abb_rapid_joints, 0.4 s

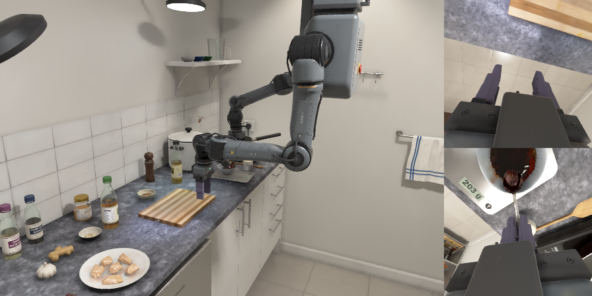R joints 54 32 -68 40 -70 -27 19, 538 -404 139, -5 -13 -99, 94 -34 0, 9. L joints -3 -2 7 99 -22 -95 20, 410 250 155, 0 0 -100, 8 -100 0, 55. Torso joints 770. Base. Camera -198 1371 708, 41 -87 -28, -90 -43 1
T_ROB_R: MoveAbsJ [54.0,32.3,-68.1,40.5,-69.7,-26.6,19.3], vmax, fine, tool0;
T_ROB_R: g_MoveTo 8.8;
T_ROB_L: MoveAbsJ [-3.3,-2.3,6.8,98.6,-22.2,-95.1,19.9], vmax, fine, tool0;
T_ROB_L: g_MoveTo 55.3;
Set_torso [770.1];
Set_base [0.0,0.0,0.0];

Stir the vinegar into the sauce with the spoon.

T_ROB_R: MoveAbsJ [58.1,23.5,-69.4,25.6,-67.6,-25.3,13.5], vmax, fine, tool0;
T_ROB_R: g_MoveTo 0.0;
T_ROB_L: MoveAbsJ [-3.4,-2.3,6.8,98.6,-22.2,-95.1,19.9], vmax, fine, tool0;
